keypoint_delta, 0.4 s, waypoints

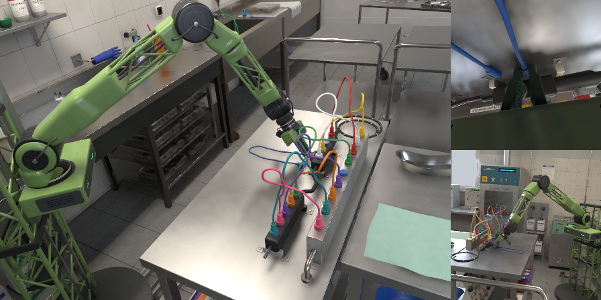R 241 814 1188, 46 84 -29, 54 0 84, 13. Base. Camera 829, -6 53 85, 99 12 0

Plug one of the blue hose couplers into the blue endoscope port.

R469445517499506519486505496
